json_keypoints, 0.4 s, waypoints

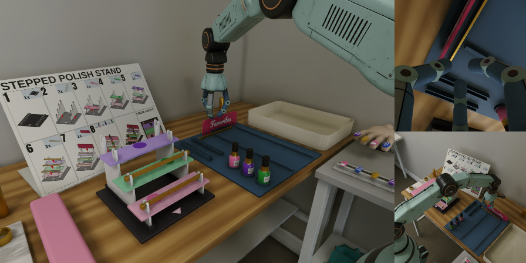R 628 -126 96, 0 0 -100, -99 -14 0, 25, tips 0 -21 147, 17 10 146, -17 10 146. Base. Camera -47 385 393, 77 -50 -40, -54 -84 1
{"arm": {"points": [628.2, -125.3, 216.2, 650.4, -122.8, 96.2, 606.2, -128.8, 96.2], "thumb": [0.0, -20.5, 147.0], "index": [17.4, 10.1, 146.4], "middle": [-17.5, 10.1, 146.2]}, "base": [0.0, 0.0, 0.000]}

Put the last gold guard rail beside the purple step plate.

{"arm": {"points": [625.3, -106.2, 210.0, 647.6, -103.7, 90.1, 603.7, -109.8, 90.0], "thumb": [0.0, -20.4, 147.0], "index": [17.5, 10.0, 146.3], "middle": [-17.1, 10.1, 146.2]}}
